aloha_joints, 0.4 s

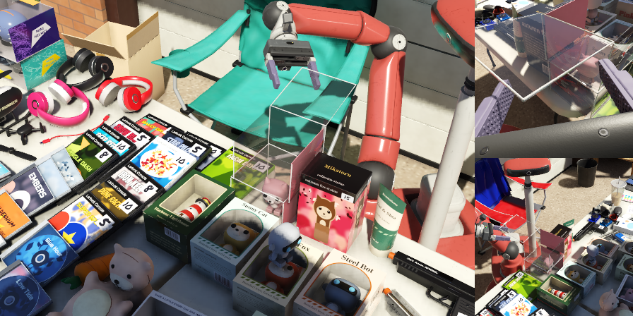R joints 117 42 125 100 36 90 -85, 303 2 968, -2 95 -31, 98 8 18, 92. Torso joints 188. Camera 648 1192 1756, -13 -76 -64, -99 17 0
[2.039, 0.739, 2.182, 1.740, 0.630, 1.564, -1.487, 0.84, 0.188]

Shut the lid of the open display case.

[2.034, 0.740, 2.185, 1.737, 0.632, 1.565, -1.485, 0.84, 0.188]
